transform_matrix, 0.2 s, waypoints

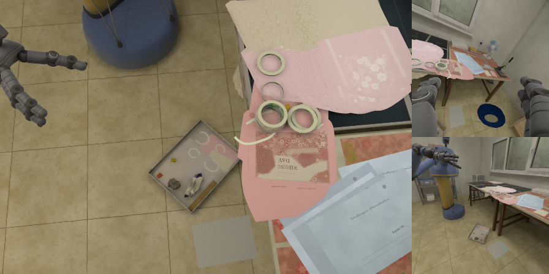R 685 -708 1146, 92 27 -29, 36 -86 37, 152, tips 0 -92 177, 15 90 178, -15 90 178. Camera 1173 -806 1894, -20 28 -94, 78 63 2
matrix: 0.147 0.364 0.920 0.685 0.442 -0.856 0.268 -0.708 0.885 0.367 -0.287 1.146; gripper: 0.152; thumb: 0.000 -0.092 0.177; index: 0.015 0.090 0.178; middle: -0.015 0.090 0.178

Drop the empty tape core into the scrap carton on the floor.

matrix: 0.165 0.354 0.921 0.691 0.431 -0.866 0.255 -0.694 0.887 0.355 -0.295 1.139; gripper: 0.141; thumb: 0.000 -0.081 0.177; index: 0.015 0.080 0.178; middle: -0.015 0.080 0.178
